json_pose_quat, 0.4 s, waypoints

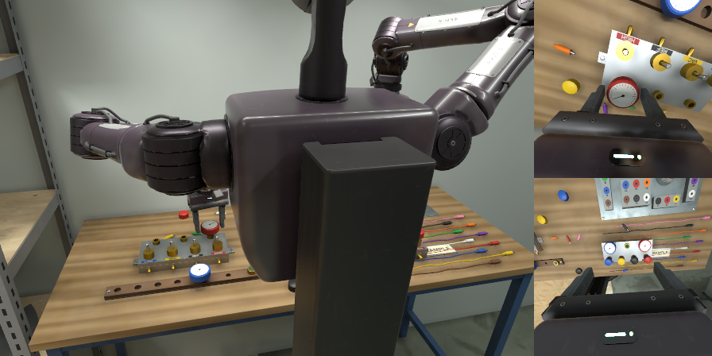R 405 -314 344, 0 0 -100, 0 -100 0, 110. L 474 169 76, 0 0 -100, -20 98 0, 65. Base. Camera -478 201 673, 89 -19 -42, -21 -98 1
{"right": {"position": [0.405, -0.314, 0.344], "rotation": [0.001, -1.000, 0.000, 0.001], "gripper": 0.110}, "left": {"position": [0.474, 0.169, 0.076], "rotation": [0.000, -0.099, 0.995, -0.001], "gripper": 0.065}, "base": [0.000, 0.000, 0.000]}

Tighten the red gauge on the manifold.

{"left": {"position": [0.474, 0.168, 0.076], "rotation": [0.000, -0.106, 0.994, -0.002], "gripper": 0.052}}
